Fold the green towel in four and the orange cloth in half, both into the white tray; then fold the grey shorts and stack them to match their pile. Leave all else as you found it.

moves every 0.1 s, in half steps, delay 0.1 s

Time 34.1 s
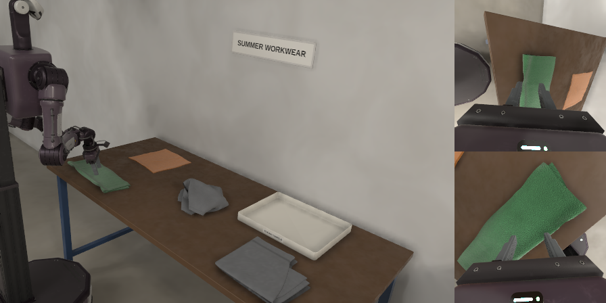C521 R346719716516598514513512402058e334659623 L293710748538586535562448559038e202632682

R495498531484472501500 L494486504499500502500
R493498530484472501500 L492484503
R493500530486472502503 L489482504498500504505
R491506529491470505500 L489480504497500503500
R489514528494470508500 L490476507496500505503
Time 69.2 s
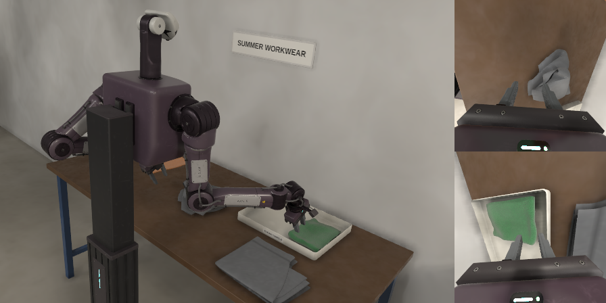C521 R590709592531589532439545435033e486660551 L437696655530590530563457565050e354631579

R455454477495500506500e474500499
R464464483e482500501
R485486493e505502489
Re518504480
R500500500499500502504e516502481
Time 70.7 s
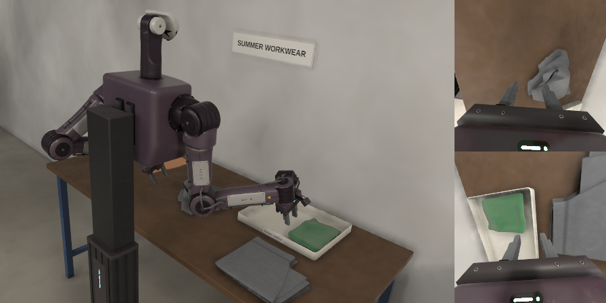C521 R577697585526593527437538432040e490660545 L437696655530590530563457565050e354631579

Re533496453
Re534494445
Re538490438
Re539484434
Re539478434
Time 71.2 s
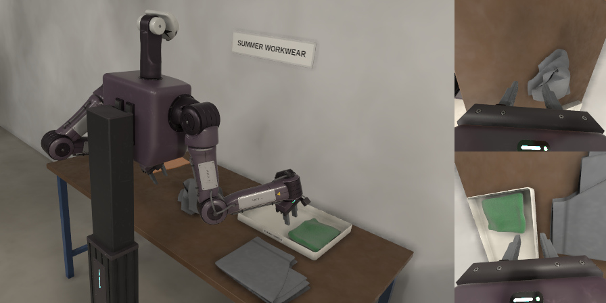C521 R577697585526593527437537432040e497659533 L437696655530590530563457565050e354632579

Re541474435
Re543468436
Re557454419
Re561450411
R497498501500500500503e597414371
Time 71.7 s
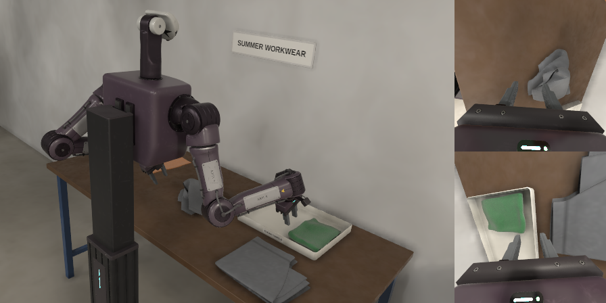C521 R577697585526593527436538433040e502657524 L437696655530590530563457565050e354632579

R478486481497500503500e568428410
R460468468496500505500e515474467
R464472477497498505500e489504499
R482486492e491508509
hold
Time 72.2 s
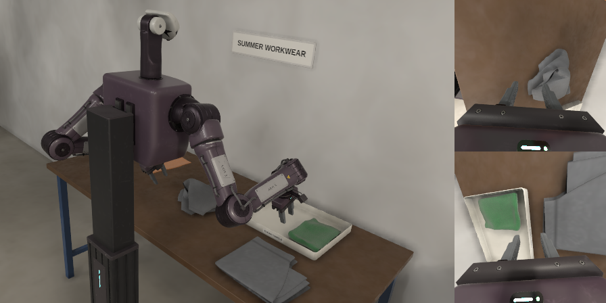C521 R572692580523594525436534431043e513645506 L437696655530590530563457565050e354631579

hold
hold
hold
hold
hold
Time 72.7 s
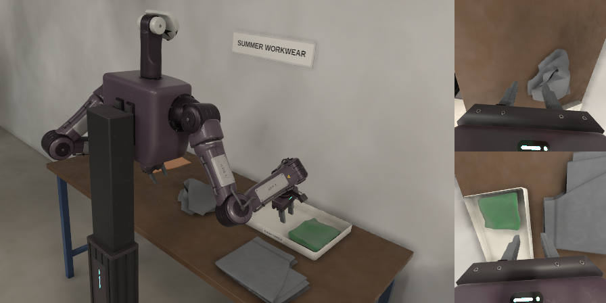C521 R572692580523594525436534431043e513645506 L437696655530590530563457565050e354631579

hold
hold
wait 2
R496500500
hold
hold
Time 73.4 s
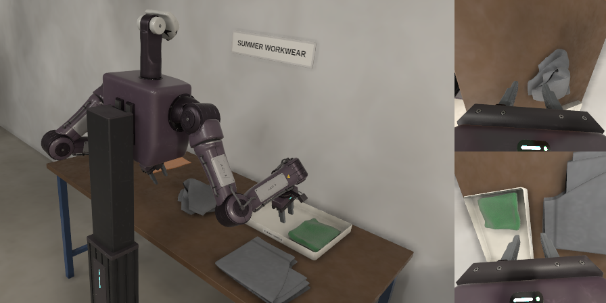C521 R572692581523594525436534431043e513645506 L437696655530590530563457565050e354631579

hold
B500502500
B500507500
B501514500
B501521500
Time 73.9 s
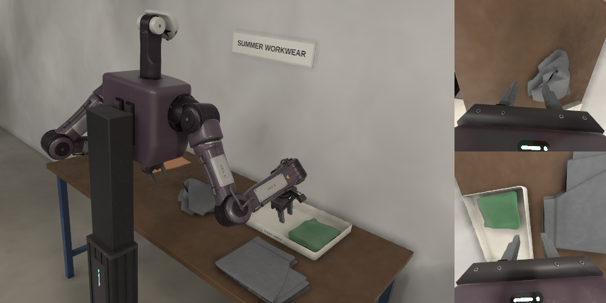C521 R571693581523594525436534431043e512645507 L436696656530590530563457565050e353631580

B501527499
B502532499
B502538500
B502543500
B503548499
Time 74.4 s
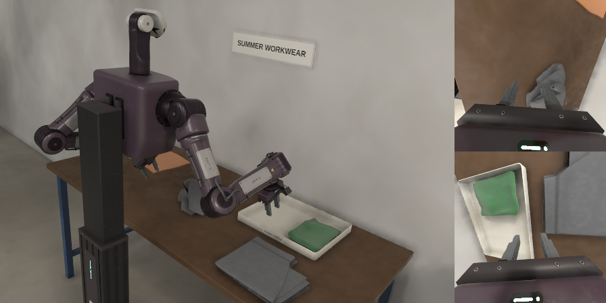C521 R558693594523594525436534431043e501645519 L424696668530590530563457565050e342631591

B503552499
B503556499
B503560499
B504563499
B504565499
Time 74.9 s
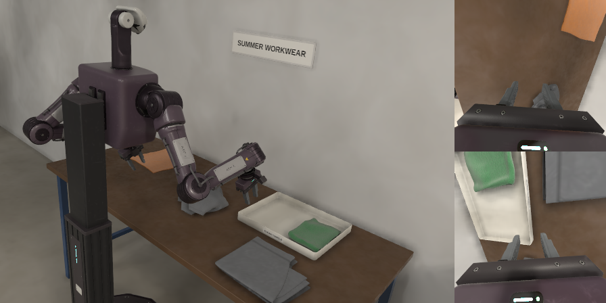C521 R537692616523594525435534432043e480645540 L403696691530590530563457565050e321631613

B504567499
R498498499 B503569499
B503569499
B504569499
B504568499
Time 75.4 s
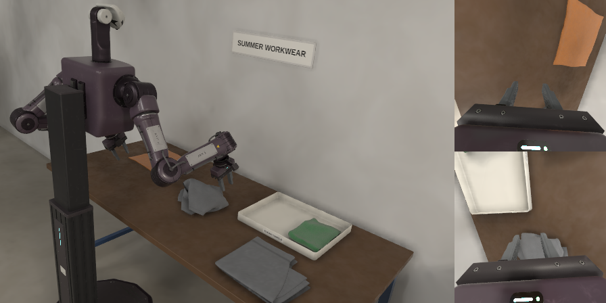C521 R510692643523594525435534432043e454645566 L376696718530590530564457564050e295631640

B503567499
B503565499
B504563499
B504560499
B503557499
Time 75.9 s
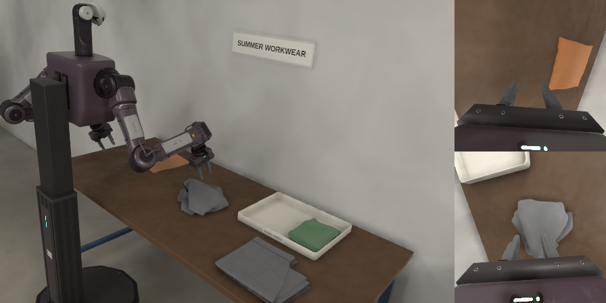C521 R485692668523594525435534432043e428645593 L352696744531590530564457564050e270631667

B502552500
B502548500
B502543499
B502538499
B502532500
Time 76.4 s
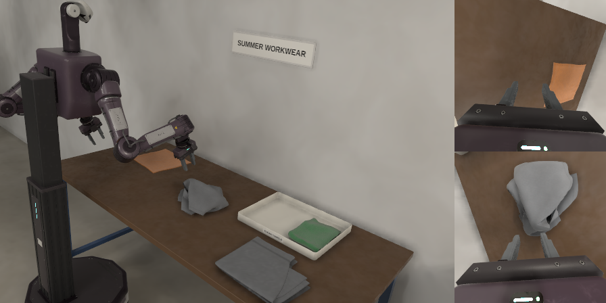C521 R466692688523594524435534432043e408645613 L333696764531590530564457564050e250631688

B502526500
B501520499
B501514499
B501508500
hold
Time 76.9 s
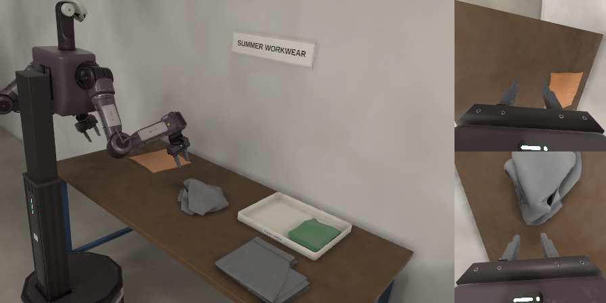C521 R458692696523594524435534432043e399645623 L325696773531590530564457564050e241631698

hold
hold
hold
hold
hold
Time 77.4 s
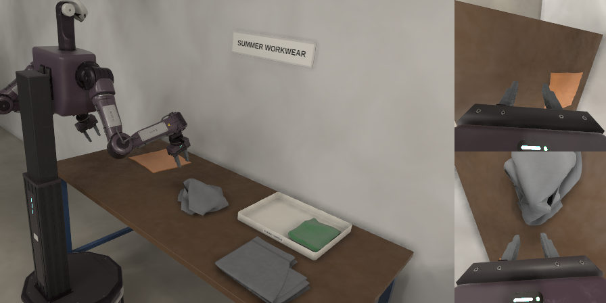C521 R459692696523594525435534432043e399645623 L325696773531590530564457564050e241631699

Le495500506
Le484500521
Le476498533
R498498499500500500507 Le474496537
R497496503498496499500 L499500502499496497500
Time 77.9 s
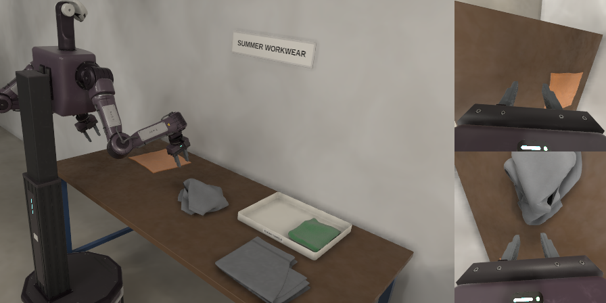C521 R459692696523594525435534432043e399645623 L325696773531590530564457564050e237631703

R497496507497492497500e513490495 L503500503497490497500
R496496514496486494500e521482488 L507498503496482494500
R496494518496480494500e533474486 L512498503495476491500
R495492524494476493500e539472492 L516500508495472491500
R492492532493474492500e540472499 L520500509495470491500
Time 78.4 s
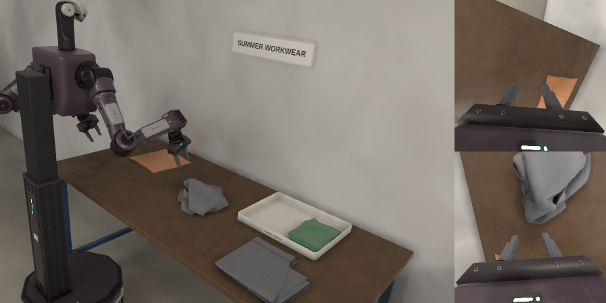C521 R458692700524594524445534423050e403642621 L328696774531590532551456574050e238633704

R489492537493474492500e541472508 L522500510494468489500
R490494540494474493500e534482516 L522500510494468489500
R490494541494474493500e531490523 L523498508494468489500
R489494543493474492500e533488529 L525498507493468490500
R490494546493474492500e531494534 L527500508493468490500e531538538
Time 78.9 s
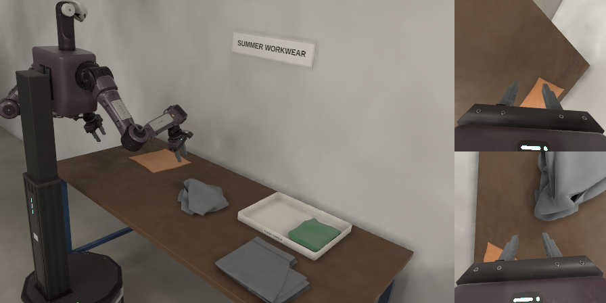C521 R456690711525594524469531410050e413636624 L335696776529589536521458588050e243640708

R488498550493474492500 L529500509494468489500
R486498553493474492500 L529500509494468489500
R486496553493474492500 L529498509493468490500
R487496556493474490500 L533498509492470488500
R486498559494474489500 L537500506490470484500
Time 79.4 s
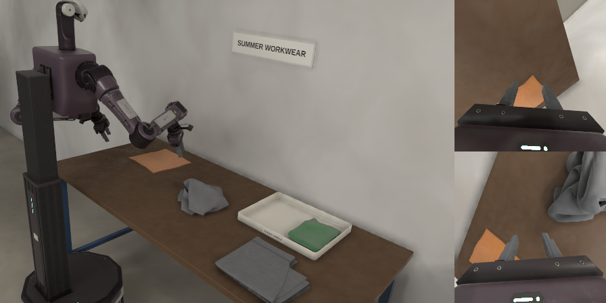C521 R454690725526594523494525403050e419637636 L344696779527588539489463592050e254650717

R486500564492474488500 L540500505488470483500
R485500570491476487500 L541498506488472483500
R485500579491476487500 L546498506490474484500
R483500585492476488500 L548500507490472484500
R482500586492474488500 L550498506488472483500
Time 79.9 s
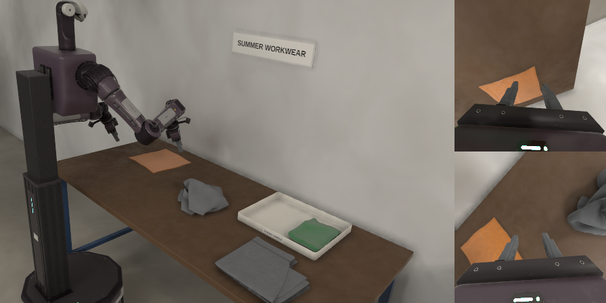C521 R450691747532592522523516404050e421639657 L358696781530588537457478587050e273656713

R479502587492474488500 L553498505488472483500e563510503
R479502589493476486500 L555498506490472484500e552510515
R478502591493476486500 L554498507490472484500e548508520
R480500592492474488500 L554498507490474484500e541508526
R478502591492476490500 L554498507490476484500e537508535
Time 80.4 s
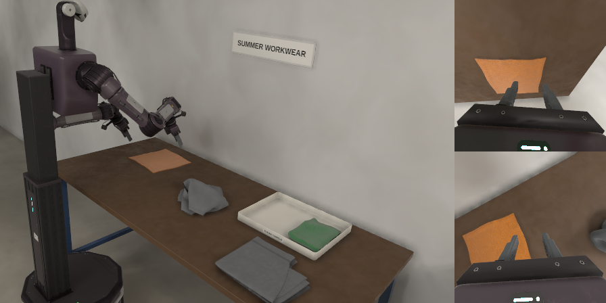C521 R445692773537590524547504412050e421635678 L374696783533587536433495574050e287658717

R475502592494480493500 L556496508493486492500e541508541
R472504595499484497500 L557496506494498499500e543506555
R472504595500486500500 L557498506495506502500e544504553
R472506595502486501500 L556498508497508503500e548500544
R470506590502486501500 L557496506497508503500e545496541
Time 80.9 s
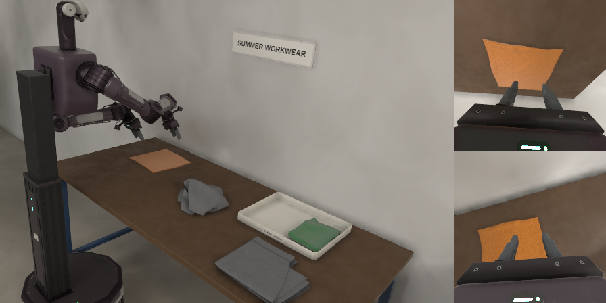C521 R439694799536590526561499421050e415626701 L390696785533589532430500572050e298660730

R472506584501488503500 L551496504497506503500e540494538
R474504570501492503500 L540496503499504502500e534494527
R479502550502494501500 L531496504499504502500e528494515
R486500525500496500500e453474540 L518496499e519494507
R493498506e477490516 L505496498e511498501
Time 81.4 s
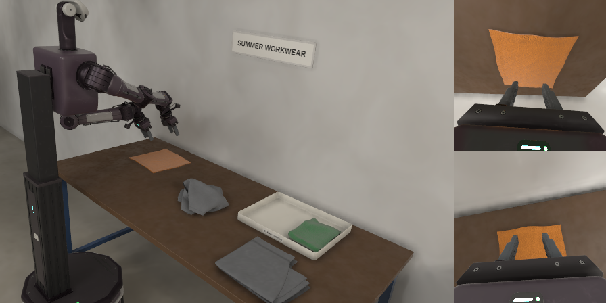C521 R434695816533590529567500425050e402616718 L400696787532590529433500574050e305658737

Re493498506 Le505500498
hold
hold
hold
R496498494
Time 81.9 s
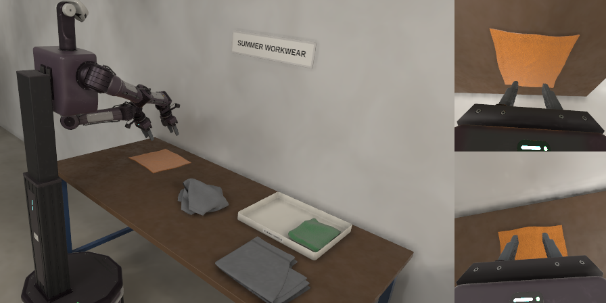C521 R434696817533590529567500426050e399616719 L401696787533590529433500574050e306658737

R496496489 L497498501
R497496488
hold
hold
hold
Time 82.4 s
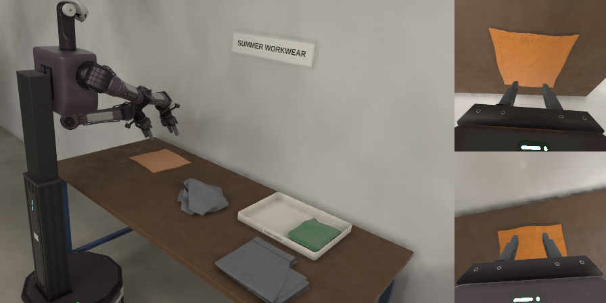C521 R434696816533590529567500425050e401617718 L401696787533590529433500574050e306658737

R497496497
R497502497 L497504497e503504497
R498514495e496510505 L497516497e503516497
R498528495e498526504 L498530499e504530500
R500538496e496534505 L500540500e505538498
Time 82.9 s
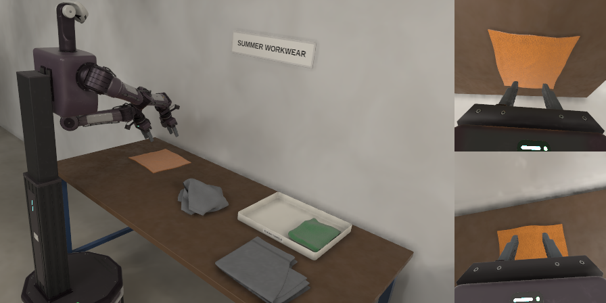C521 R433698816533590529567500426050e400618718 L400698787533590529433500574050e305660737

R500548496e490536508 L500548500e506540492
R498548495e490536508 L499548497e504540491
R496540494e495536506 L497542497e503540497
R495534496e498536504 L498536499e504540500
R498534495e498536504 L498536499e506540501
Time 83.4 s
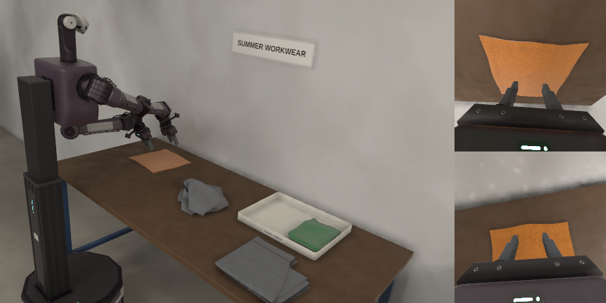C521 R433711816533590529567500426050e399629719 L400712787533590529433500574050e305671736

R498538495e496536505 L499540497e504540500
R500538496e496538505 L499540497e504540500
R498538495e497538503 L498538499e504540500
R498538495e496536505 L498538499e504540500
R498538495e496536505 L499540497e504540500
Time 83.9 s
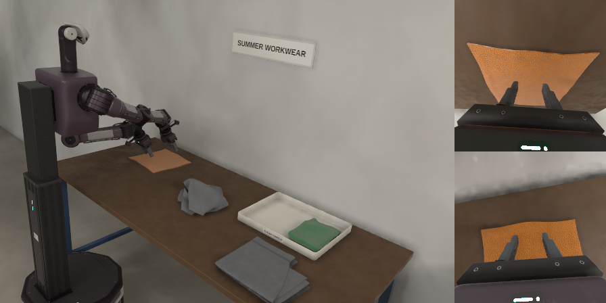C521 R434723816533590529567500425050e399641719 L400723787533590529433500574050e305683736

R497534497e498538504 L499538497e504540502
R497526497e504538500 L500528500e505540509
R498514495e504524500 L500514500e505528509
Re499506502 L499502497
hold
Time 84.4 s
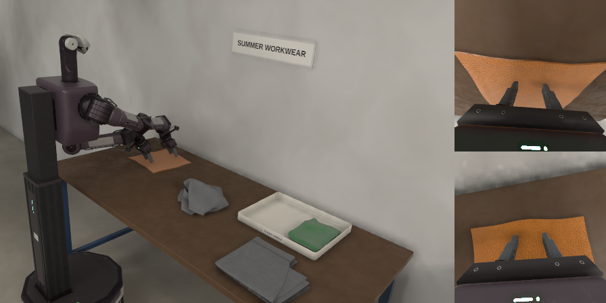C521 R434731816533590529567500426050e401652718 L400731787533590529433500574050e305693737

hold
hold
hold
hold
R498500495 L498502499
L499504497
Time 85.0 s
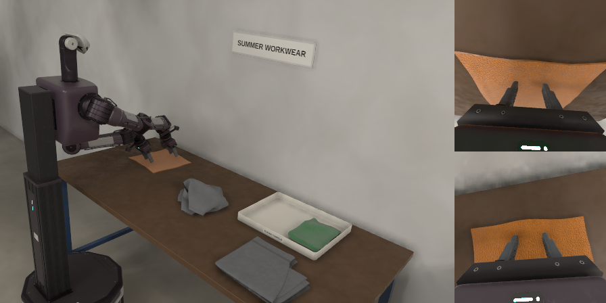C521 R434731816533590529567500426050e400652718 L400731787533590529433500574050e305693737

R498500495 L499502497
R497500497 L499500497
R497500497 L498502499
R498500495
L499502497
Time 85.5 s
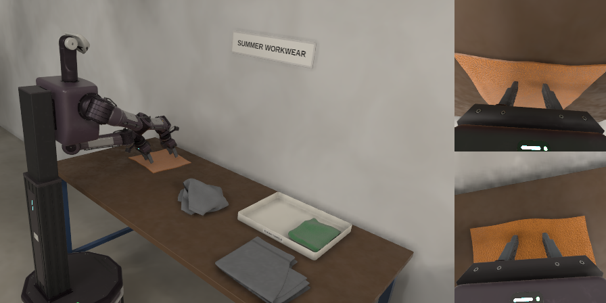C521 R433731816533590529567500425050e400651719 L400732787533590529433500574050e305693736

R498500495
R498502495 L498502499
hold
L498502499
R497500497 L501502498
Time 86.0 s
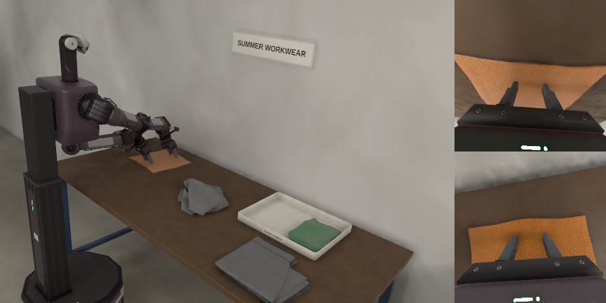C521 R434732816533590529567500425050e399651719 L400733787533590529433500574050e305693735

hold
R498498495502500501491 L498500499500500500491
hold
hold
hold
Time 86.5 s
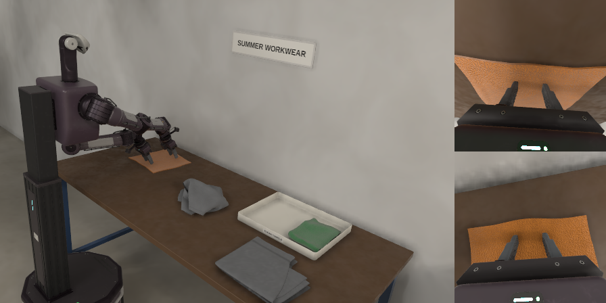C521 R434733816532590529567500426050e399652719 L400733787533590529433500574050e305693735

hold
hold
R498500495501500498491 L499500497500500500491
hold
R498498495 L498500499
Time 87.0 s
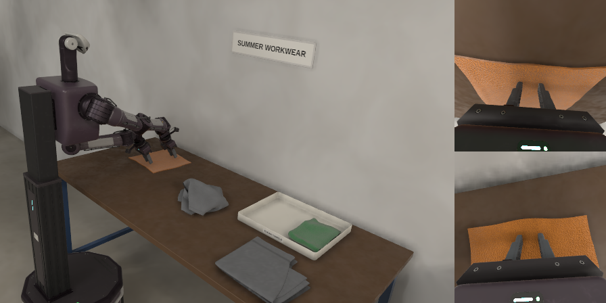C521 R434733816533590530567500426032e399652719 L400733787533590529433500574032e305693735

R498498495 L498502499
R498500495500500500490 L499504497500500500490
R496502494 L499504497
L499504497
R498500495
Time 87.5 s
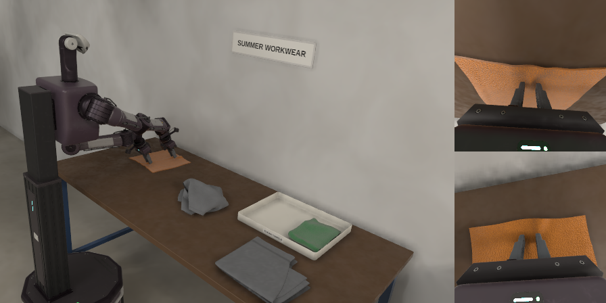C521 R433734816533590530567500426022e399652719 L400734787533590529433500574022e306693734

R498502495500500500490 L499504497500500500490
R498502495500500500490 L498506499500500500490
hold
hold
R500504496497500501494 L498504499499500502494
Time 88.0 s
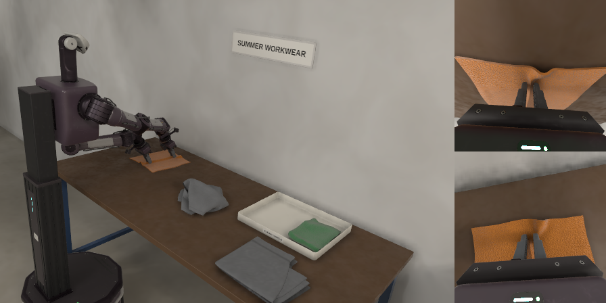C521 R433734816533590530567500426012e399652719 L400734787533590530433500574012e306693734

R498504495497500501494 L498504499499500502494
R498502495500500500494 L498506499
hold
hold
hold
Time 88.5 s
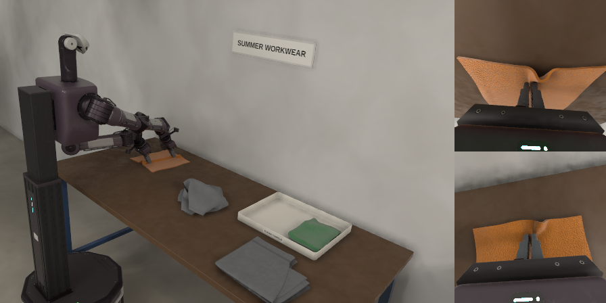C521 R433734816533590530567500426005e398651720 L400734787533590529433500574005e306693734

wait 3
R499502493
hold
hold
L498504499
R501504494
hold
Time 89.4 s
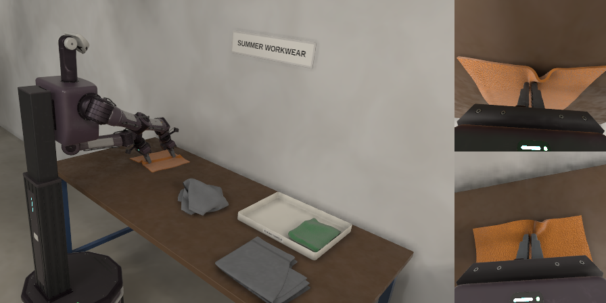C521 R433734816533590530567500426005e398651720 L400734787533590529433500574005e306693734

hold
hold
L499506497
hold
R499502493
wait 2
R501504494
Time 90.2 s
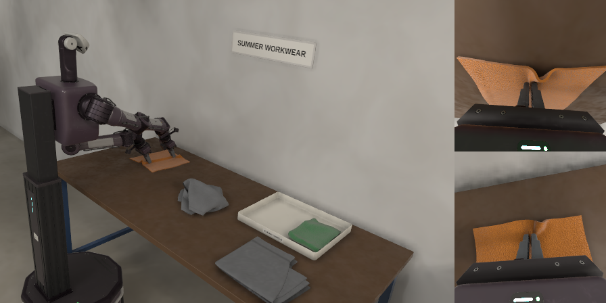C521 R433734816533590530567500426005e398651720 L400734787533590529433500574005e306693734

L498504499
hold
hold
L499506497
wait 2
R499502493
hold
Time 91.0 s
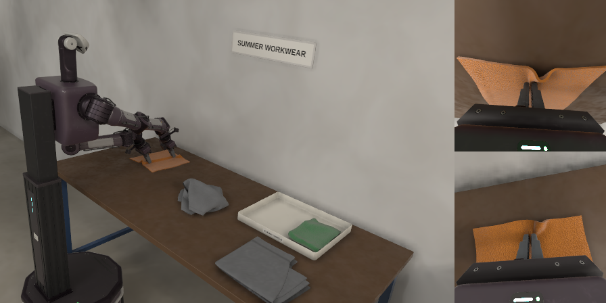C521 R433734816533590530567500426005e398651720 L400734787533590529433500574005e306693734

hold
R501504494 L498504499
hold
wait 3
L499506497
hold
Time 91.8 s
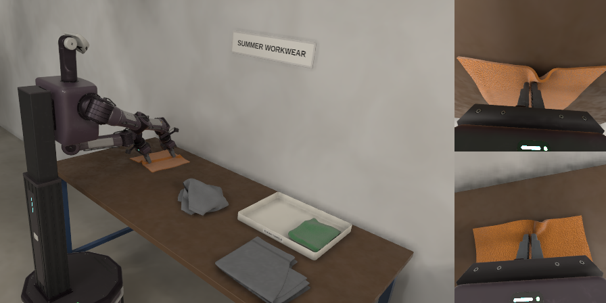C521 R433734816533590530567500426005e398651720 L400734787533590529433500574005e306693734

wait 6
L498504499
hold
hold
L499506497
hold
hold
hold
hold
hold
Le496502505
L498504499e480504524
Le472506538
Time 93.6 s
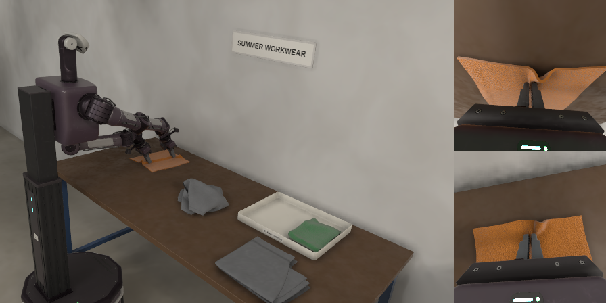C521 R433734816533590530567500426005e398651720 L400734787533590529433500574005e305693735

Le472504538
Le475502535
Le476500533
Le479498530
Le483498527
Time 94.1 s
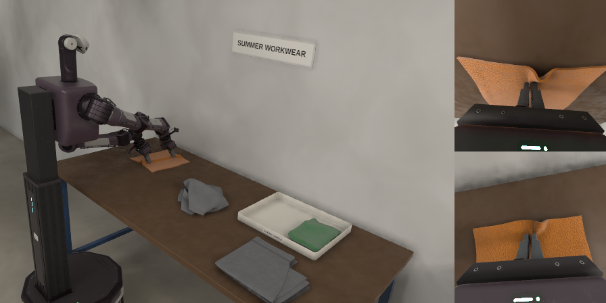C521 R433734816533590530567500426005e398651720 L400734787533590529433500574005e298694746

Le487496527
Le489494528
Le492494527
R501496494 L498498499
R502484492 L498486499
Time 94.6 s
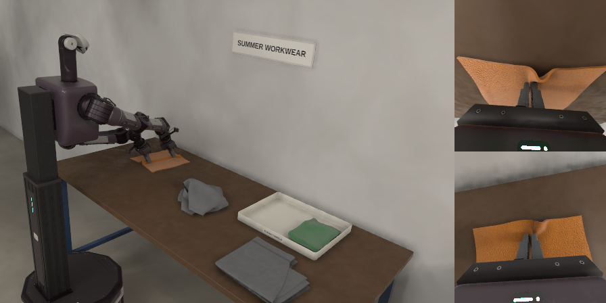C521 R433734816533590530567500426005e398651720 L400734787533590530433500574005e294693755

R502470492 L499470497
R499454493 L500456496
R498446495 L500450496
R498444495 L499446497
R497444497 L498444499
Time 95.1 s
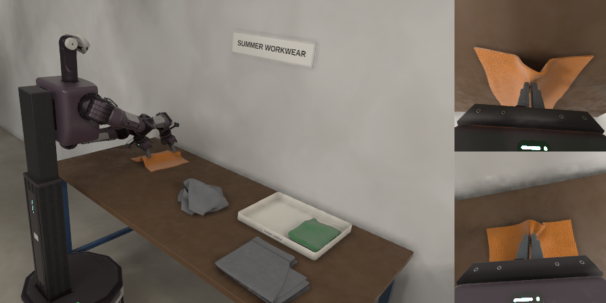C521 R433724816533590529567500426004e404652716 L400724787532590529433500574005e295693755

R500444496 L500444500
R500444496 L501444498
R500444496 L499444497
R500444496e505474509 L500446496
R502444496 L502444496
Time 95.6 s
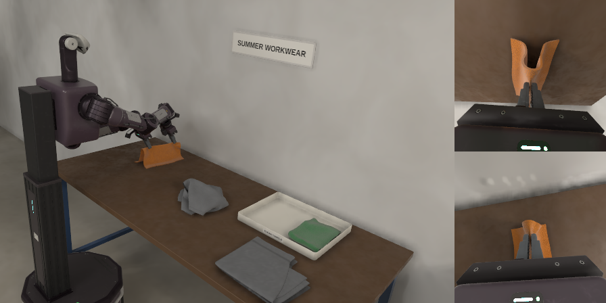C521 R434709816533590529567500426004e408650715 L400709787532590529433500574005e299692754

R503444495 L502444496
R501446494 L503446495
R502446492 L504446495e535494496
R502444492 L503446495
R503444493 L503444493
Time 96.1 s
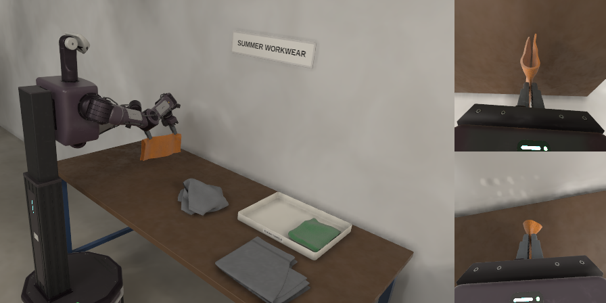C521 R435692815533590530567500426004e409644716 L402692786533590529433500574005e308690754

R503446493 L503444493
R503448493 L503446493
R503452493 L503452495e536488493
R501460494 L503460495e535490487
R501468494 L503470495e526492492
